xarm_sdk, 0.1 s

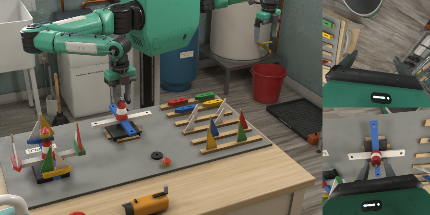R 419 -481 999, 0 0 -100, 15 99 0, 44. L 471 261 1095, 0 1 -100, 0 100 1, 110. Base. Camera 1748 -1349 1833, -68 55 -48, 62 78 1
right.set_servo_cartesian([418.5, -480.9, 999.4, 179.8, 0.2, 171.7])
right.set_gripper_position(337)
left.set_servo_cartesian([470.6, 260.8, 1094.6, 179.6, -0.2, -180.0])
left.set_gripper_position(850)
base.move(0.0, 0.0, 0.0)

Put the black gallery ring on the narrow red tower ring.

right.set_servo_cartesian([420.5, -481.2, 1031.4, 179.8, 0.2, 172.2])
left.set_servo_cartesian([470.6, 260.9, 1094.5, 179.6, -0.2, -180.0])
